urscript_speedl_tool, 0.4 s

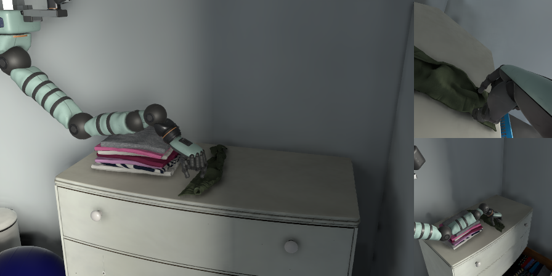R -35 553 1248, 11 99 -8, 91 -13 -39, 24, tips 15 17 125, 22 67 126, 5 43 74, -11 40 66, -27 38 59. Base. Camera 1447, 0 32 95, 100 -1 0

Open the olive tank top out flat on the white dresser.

speedl(in_tool([-0.033, 0.002, 0.000, -0.04, -0.02, 0.02]), a=5)
rq_move(228)
set_thumb([0.000, 0.017, 0.000])
set_index([-0.001, -0.021, 0.000])
set_middle([0.000, 0.000, 0.000])
set_ring([0.000, 0.000, 0.000])
set_little([0.000, 0.000, 0.000])
set_base([0.000, 0.000, 0.000])
